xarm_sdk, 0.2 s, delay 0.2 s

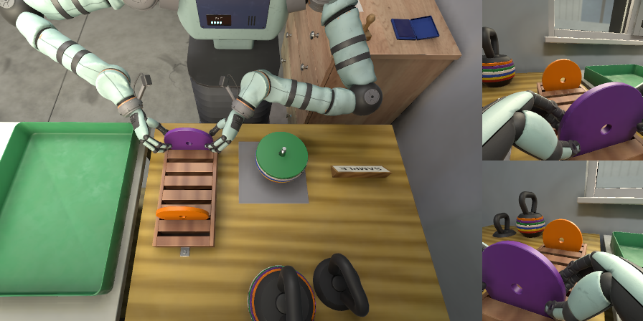R 418 -183 79, 9 70 -71, 100 -6 7, 18, tips 13 24 104, 20 55 105, 5 55 105. L 417 -66 78, 8 -74 -67, -100 -6 -6, 18, tips 12 -24 105, 20 -55 105, 5 -54 105. Base. Camera 773 9 715, -42 2 -91, 0 100 2
right.set_servo_cartesian([418.4, -182.6, 78.6, 174.7, -44.9, 90.2])
right.set_gripper_position(189)
right.move_thumb(12.8, 24.1, 104.3)
right.move_index(20.1, 54.6, 104.9)
right.move_middle(5.3, 54.8, 104.8)
left.set_servo_cartesian([417.2, -66.2, 78.4, -175.1, -47.8, -90.1])
left.set_gripper_position(185)
left.move_thumb(12.2, -24.4, 104.5)
left.move_index(19.7, -54.8, 105.1)
left.move_middle(5.2, -54.3, 105.4)
base.move(0.0, 0.0, 0.0)

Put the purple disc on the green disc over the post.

right.set_gripper_position(98)
right.move_thumb(12.8, 28.1, 104.3)
right.move_index(20.1, 50.6, 104.9)
right.move_middle(5.3, 50.8, 104.8)
left.set_servo_cartesian([417.2, -66.2, 78.4, -175.1, -47.7, -90.1])
left.set_gripper_position(73)
left.move_thumb(12.2, -29.4, 104.5)
left.move_index(19.7, -50.8, 105.1)
left.move_middle(5.2, -47.5, 105.5)
base.move(0.1, 0.0, 0.0)
